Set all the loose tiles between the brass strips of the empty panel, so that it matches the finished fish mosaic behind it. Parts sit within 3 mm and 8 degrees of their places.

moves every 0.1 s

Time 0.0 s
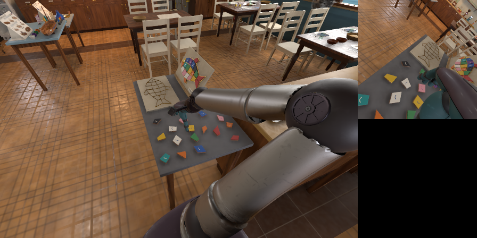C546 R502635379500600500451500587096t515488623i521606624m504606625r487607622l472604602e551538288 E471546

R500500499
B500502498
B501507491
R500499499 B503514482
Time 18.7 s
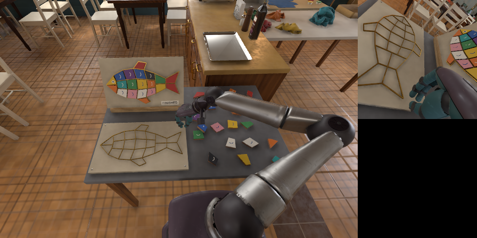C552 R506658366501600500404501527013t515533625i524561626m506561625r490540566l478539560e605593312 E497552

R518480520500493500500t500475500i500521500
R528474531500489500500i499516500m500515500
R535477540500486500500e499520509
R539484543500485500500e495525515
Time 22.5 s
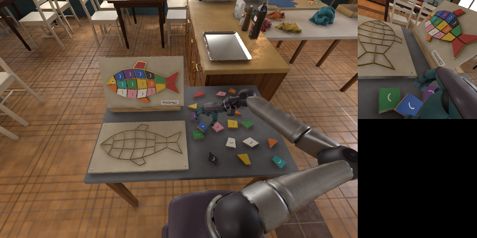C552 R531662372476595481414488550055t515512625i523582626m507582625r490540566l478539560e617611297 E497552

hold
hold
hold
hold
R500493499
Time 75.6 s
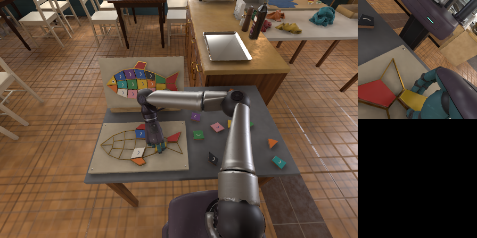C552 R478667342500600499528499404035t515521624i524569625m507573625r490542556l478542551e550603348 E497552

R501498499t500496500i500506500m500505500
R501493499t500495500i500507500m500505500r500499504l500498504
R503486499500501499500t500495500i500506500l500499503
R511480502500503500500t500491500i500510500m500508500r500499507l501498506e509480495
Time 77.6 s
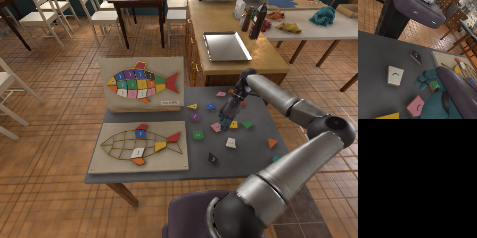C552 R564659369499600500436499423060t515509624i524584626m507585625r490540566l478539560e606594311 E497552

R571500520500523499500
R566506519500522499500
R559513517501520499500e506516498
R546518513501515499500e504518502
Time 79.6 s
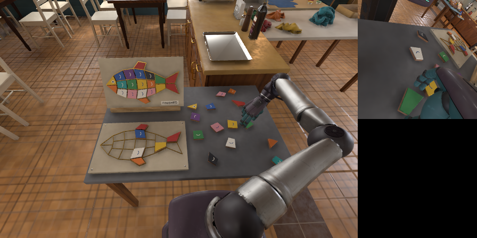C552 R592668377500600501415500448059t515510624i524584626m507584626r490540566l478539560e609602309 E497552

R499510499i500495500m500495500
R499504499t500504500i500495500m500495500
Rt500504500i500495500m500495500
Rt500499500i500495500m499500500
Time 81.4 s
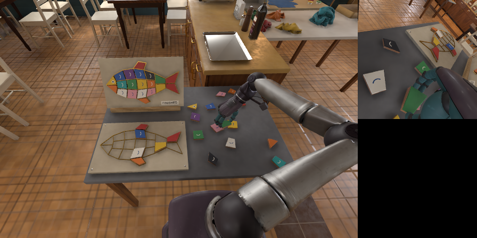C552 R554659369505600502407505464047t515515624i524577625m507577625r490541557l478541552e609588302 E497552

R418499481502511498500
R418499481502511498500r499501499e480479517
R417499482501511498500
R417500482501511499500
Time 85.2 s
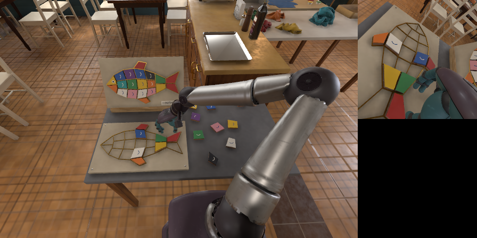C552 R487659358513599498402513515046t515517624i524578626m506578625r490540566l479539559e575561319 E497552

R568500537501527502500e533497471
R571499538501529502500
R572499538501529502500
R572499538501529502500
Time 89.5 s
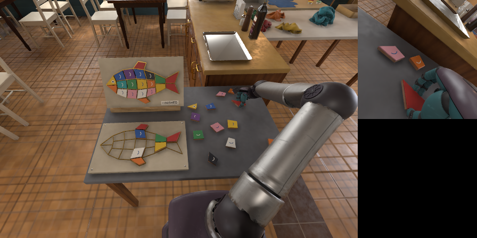C552 R590670415500600500505500600033t515523624i524572626m506569625r490540563l479539556e587568315 E497552

R494479495500495500500
R487475489499489500500r500500497l500500498
R476473482499479500500t502512497i499492498r500501497l500500498
R468475475498471500500
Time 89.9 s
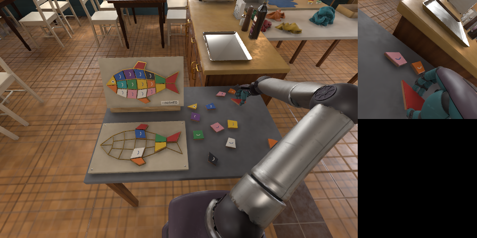C552 R588664413500600500498500600033t515522624i524572626m506569625r490540560l479540554e590565310 E497552

R460483470498465500500
R457491467498462500500r500501498l500501499
R454496466498460500500
R453498465497459500500
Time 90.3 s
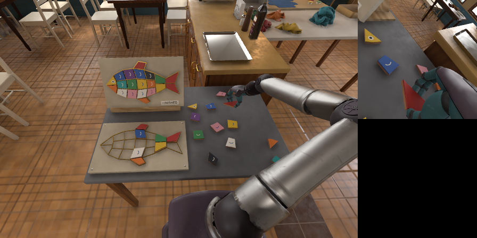C552 R574659404502600498459503591033t515522624i523571625m506568625r490541557l479540552e600569301 E497552

R453499464497458499500r500501499l500501499e519524495
R453500464498459499500
R453500464498459499500
R453500464498459499500
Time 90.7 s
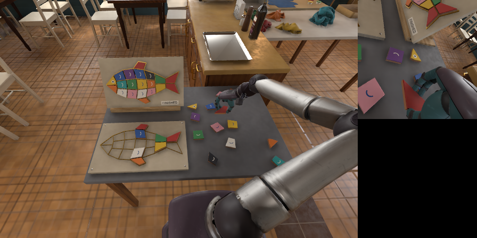C552 R559659392505600497421506561033t515522624i523571625m506568625r490542556l478542551e605576300 E497552

R452500464498459498500
R452500464498459498500
R452500464499459498500
R454499464499459498500e491510522
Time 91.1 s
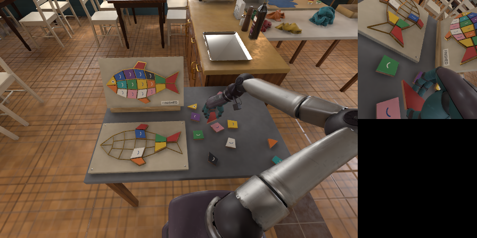C552 R543659380509600498402509517033t515522624i523571625m506568625r490542556l478542551e604579305 E497552

R454499463499459498500
R454500464499459498500
R453500464500459497500
R453500464501460498500
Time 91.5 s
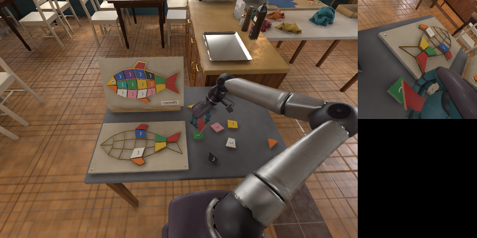C552 R527659368511599503406511469033t515522624i523571625m506568625r490542556l478542551e599581314 E497552

R454499463501460498500
R455499463501460498500e471505531
R455499463501459498500
R455499464501460498500
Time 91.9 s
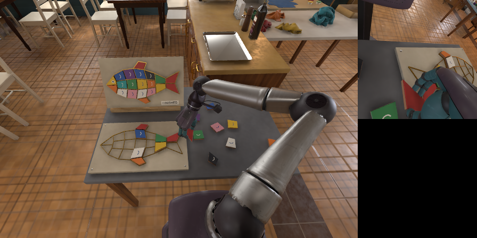C552 R510659354511599511436515425033t515522624i523571625m506568625r490542556l478542551e589582324 E497552

R458499466501462498500
R462501469502466499500
R471505476501474499500
R480510483501482500500
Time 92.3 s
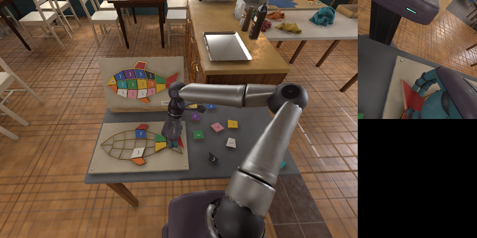C552 R496659344507598516472517406033t515522624i523571625m506568625r490542556l478542551e577582333 E497552

R490509491500490500500
R496505495
hold
hold
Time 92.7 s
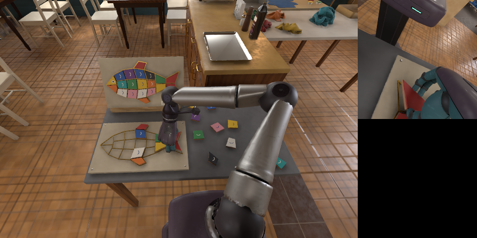C552 R494662342506598517481517403033t515522624i523571625m506568625r490542556l478542551e573583335 E497552

hold
hold
hold
R501499500
R502499500
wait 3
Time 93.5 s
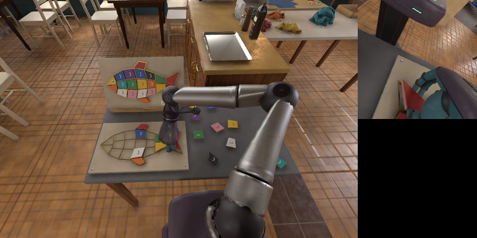C552 R494662342505598517480517404033t515522624i523571625m506568625r490542556l478542551e574583335 E497552

R500505499501501500500e502506502
R500509499501501501500e502507502
R500512499e502509503
R500511499t501509499i500494499m500497500r500501500
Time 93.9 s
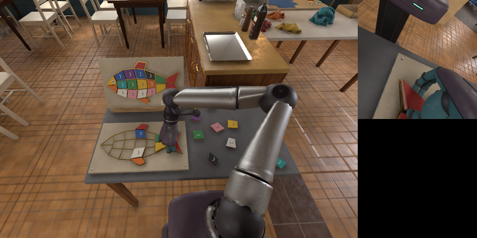C552 R494665342505598517479518404033t515522624i523571625m506568625r490542556l478542551e574585335 E497552

R500508499t500503500i500498500m500499500
Rt500499500i500501500m500501500r500499500
Rt500497500i500503500m500503500r500499500
R501498499t500495500i500505500m500505500
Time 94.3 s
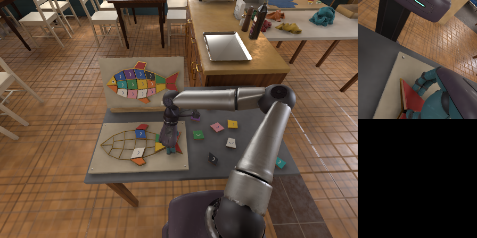C552 R494667342505598517479518404038t515520624i524574626m506571625r490542556l478542551e574586336 E497552

R501493499i500505500m500507500r500500503l500500503
R502486499500501500500t500496500i500504500m500507500r500499504l500499503
R510481498500502500500r500499507l501498506
R522480496499504500500l500499503
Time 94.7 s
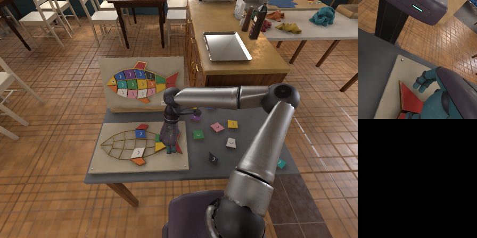C552 R496662342505598517478518404048t515515624i524578626m506578625r491540562l479540556e575584335 E497552

R539485494498506501500i500501500r500500504l500500503
R553492492498508501500l500500502e547495465
R565497490498510501500r500500502e553498456
R571499488497511501500l501499502e556500448
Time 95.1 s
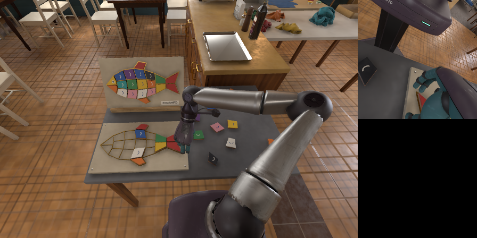C552 R513659339505599515469516406049t515515624i524579626m506579625r491541565l478540558e589582324 E497552

R574499488497512501500e553501442
R575500488497512501500
R574500488497511501500
R574500488497511501500
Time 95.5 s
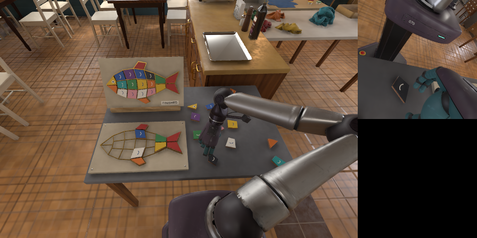C552 R536659336505599511457512411049t515515624i524579626m506579625r491541566l479539559e607582303 E497552

R574500488497511501500
R575500488497512501500e523504440
R575500488497512501500e519506443
R574500488497512501500e514506448
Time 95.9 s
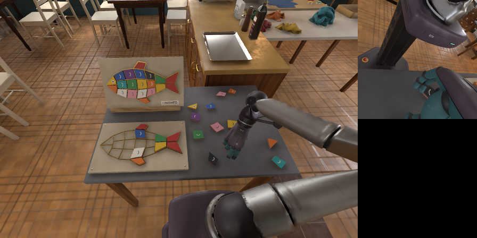C552 R561659332504600507445508417049t515515624i524579626m506579625r491541566l479539559e615583282 E497552

R574499488498512501500e509504454
R574499488498512501500e507505459
R574499488498511502500
R573501488497511502500
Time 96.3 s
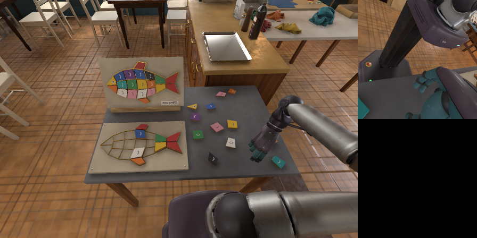C552 R590659328502600503432504426049t515515624i524579626m506579625r491541566l479539559e618585267 E497552

R569507489498511502500e499498485
R563514490498510501500e499498493
R549518493499507500500e501504498
R534518495499505500500
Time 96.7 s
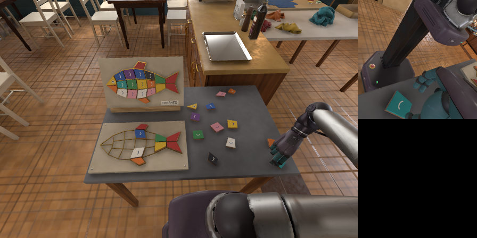C552 R609663325500600501425501434049t515515624i524579626m506579625r491541566l479539559e619586262 E497552

R517512497
hold
hold
hold
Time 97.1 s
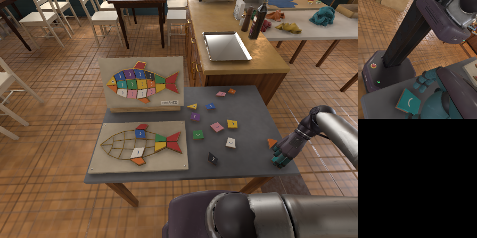C552 R613666324500600501424500436049t515515624i524579626m506579625r491541566l479539559e619588262 E497552

hold
hold
hold
R498499500
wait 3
R499508500
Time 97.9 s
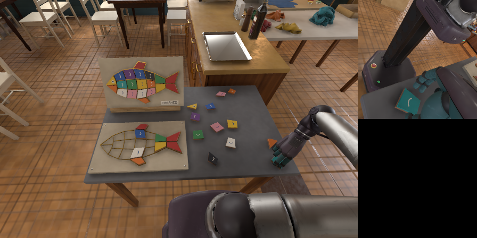C552 R613666324500600501424500436049t515515624i524579626m506579625r491541566l479539559e619588262 E497552

R499515500t500505500i500495500m500495500
R499516500499501500500
R499511500t500505500i500494500m500495500
Rt500504500i500494500m500495500
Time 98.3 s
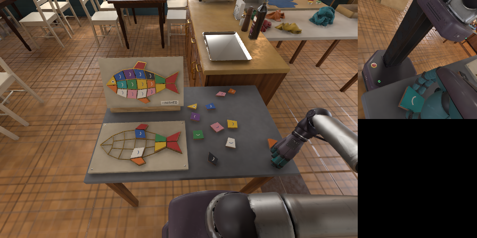C552 R613671324500600500423500436040t515519624i524574626m506574625r491541566l479539559e620590264 E497552

Rt500504500i500494500m501495500
Rt500499500i500499500m501495500
Rt501504499i500497499m500499499
Rt501509498i499495499m499498499r499500498l500500498
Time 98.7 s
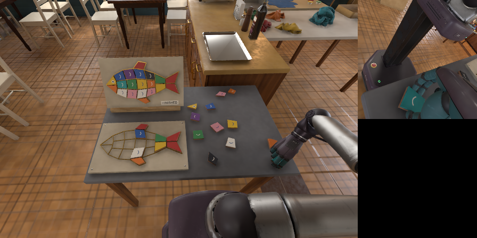C552 R613671324500600500423500436037t515519625i524572626m507570625r491541566l479539559e620590264 E497552

R499499499t501515497i499493498m499496498r500500497
R499493499r500500497l501500497
R497486499i499492499m500495499r500500497
R488479501501498500500r500500497l501501497
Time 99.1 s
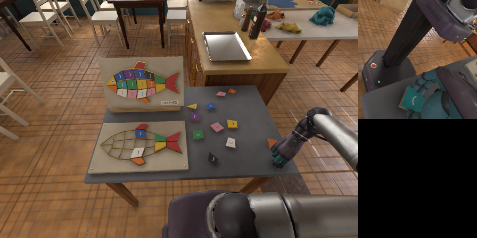C552 R613668324500600500423500436035t515521624i524572626m506570625r490540562l479539556e620589263 E497552

R476476502501496500500r500500497
R458474504500494499500r500500497l500500498e494483503
R442476506500492500500m500495498r500500497l500500498e494484508
R429483508500490500500e494486517
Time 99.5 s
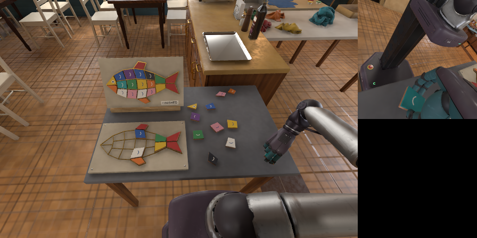C552 R598660326500600500428501431035t515521624i524571626m506570625r491540559l479540553e618584264 E497552

R422491509500489500500e495490525
R418497509500489500500r499501498l500501499
R417499509500489501500
R417500508500489501500
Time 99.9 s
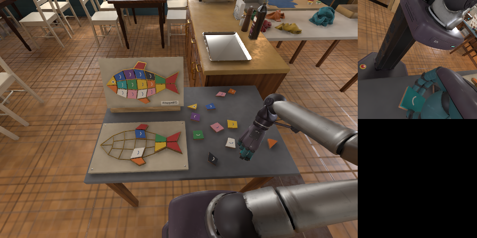C552 R571659329501600500438501422035t515521624i524571626m506570625r490541557l479541552e616580274 E497552

R417499508500488501500r500502499l500501499e487500554
R417499508500488500500e483502559
R417499509500488501500
R417500509500489501500
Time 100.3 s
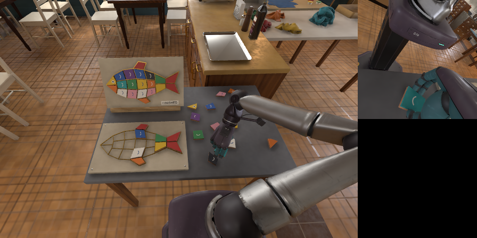C552 R543659332501600500450500414035t515521624i524571626m506570625r490543556l478542551e610580294 E497552

R417500509500489501500
R417500509500489501500
R417500509500489501500e449509567
R417500509500489501500e443511564
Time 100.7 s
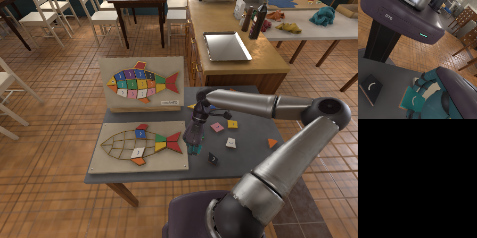C552 R515659335501600500462500408035t515521624i524571626m506570625r490543556l478542551e596581317 E497552

R417499508501488501500e436512559
R417499508501488501500e430513554
R418499508501488500500
R418500509500489500500
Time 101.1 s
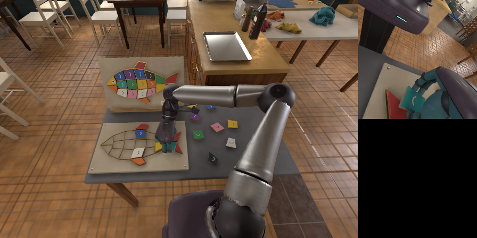C552 R490659338501600500474500404035t515521624i524571626m506570625r490543556l478542551e573585336 E497552

R418500509500489500500
R418499509500489501500
R419499508501488501500e415519518
R419499508501488501500
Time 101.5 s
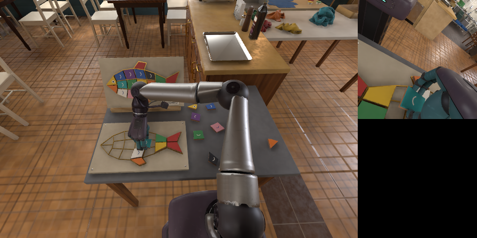C552 R459659341501600499489499401035t515521624i524571626m506570625r490543556l478542551e544590346 E497552

R420500508501489501500
R426500508501490501500
R435502507501491501500
R451507505501493500500
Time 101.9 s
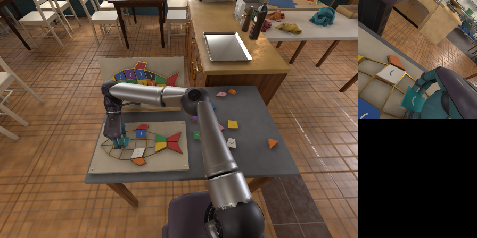C552 R434660344500600500501500400035t515521624i524571626m506570625r490543556l478542551e515597345 E497552

R467511503501495500500
R483510502
hold
R499501500
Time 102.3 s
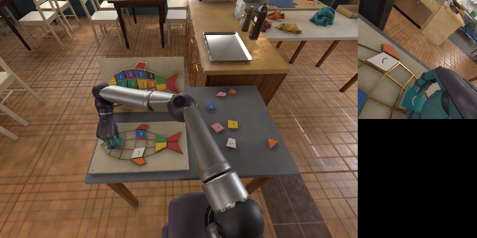C552 R427663345501600500504500400035t515521624i524571626m506570625r490543556l478542551e503601341 E497552

hold
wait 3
R503498499
hold
hold
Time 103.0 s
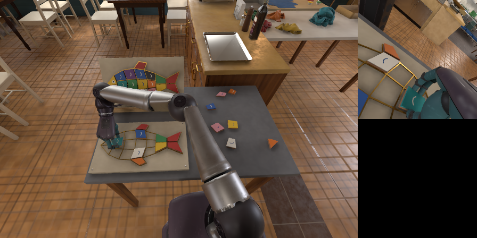C552 R427663345501600500504500400035t515521624i524571626m506570625r490543556l478542551e504601342 E497552

hold
hold
R501504499499501500500
R500509499498501499500
R500512499
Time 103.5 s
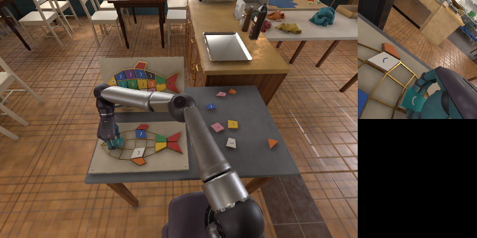C552 R427665345501600499503499400035t515521624i524571626m506570625r490543556l478542551e504602342 E497552

R500511499t502510498i500494498m500496499
R501507499500501500500t501503500i500498500m500499500
R502504499t500499500i500501500m500501500
Rt499497500i500503500m500503500
